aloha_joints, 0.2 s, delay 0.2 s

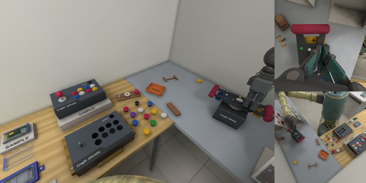R joints 121 57 64 107 105 92 -5, 688 -343 153, -7 -9 -99, -77 64 0, 7. Torso joints 517. Base. Camera 130 28 574, 71 26 -65, 34 -94 0
[2.107, 0.997, 1.116, 1.873, 1.827, 1.613, -0.081, 0.06, 0.517, 0.000, 0.000, 0.000]

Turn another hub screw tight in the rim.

[2.146, 0.991, 1.061, 1.862, 1.934, 1.563, 0.707, 0.04, 0.518, 0.000, 0.000, 0.000]
